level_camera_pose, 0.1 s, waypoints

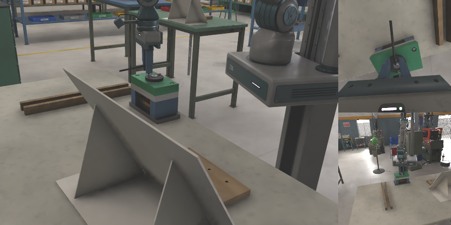R -58 316 1065, 1 100 0, -36 1 93, 22. Base. Camera 1294, 1 40 92, 100 -3 0
R486579516501600500464501593022 B500500500

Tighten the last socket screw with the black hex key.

R485575516 B499500500
